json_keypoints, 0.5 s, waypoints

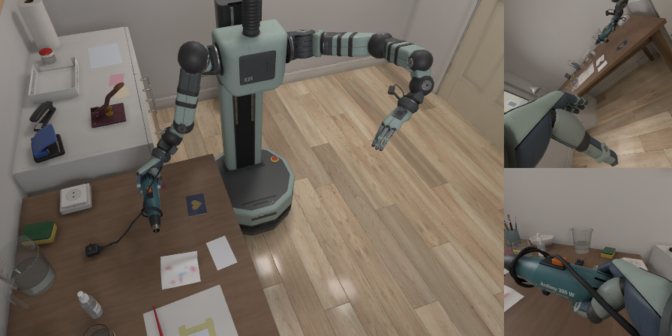R 460 -490 104, 74 -11 -66, -8 -99 8, 21, tips 12 16 102, 18 54 105, 7 47 103, -10 46 100. L 581 281 215, 10 -15 -98, -42 89 -18, 81, tips 13 11 103, 18 -89 104, 3 -90 105, -11 -90 102. Camera 1254 -400 1025, -64 21 -74, 32 95 0
{"right": {"points": [370.9, -476.7, 183.0, 461.7, -469.3, 102.2, 458.5, -510.3, 105.5], "thumb": [11.5, 16.5, 102.0], "index": [18.1, 53.7, 104.5], "middle": [7.4, 47.0, 102.7], "ring": [-10.0, 46.5, 99.8]}, "left": {"points": [569.3, 298.8, 332.8, 559.8, 325.4, 205.8, 601.6, 235.7, 223.8], "thumb": [12.8, 10.8, 103.1], "index": [17.6, -89.4, 104.1], "middle": [3.2, -89.8, 105.4], "ring": [-10.7, -90.0, 102.2]}}

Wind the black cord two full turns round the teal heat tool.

{"right": {"points": [374.1, -447.2, 129.0, 462.1, -447.1, 46.3, 460.1, -473.5, 48.5], "thumb": [21.5, 73.0, 64.7], "index": [16.5, 23.9, 87.2], "middle": [3.9, 36.6, 96.0], "ring": [-9.5, 43.3, 98.4]}, "left": {"points": [569.1, 299.2, 332.8, 559.7, 325.7, 205.7, 601.5, 236.0, 223.8], "thumb": [12.9, 11.0, 103.6], "index": [17.6, -89.3, 104.2], "middle": [3.3, -89.2, 105.3], "ring": [-10.6, -90.0, 102.3]}}
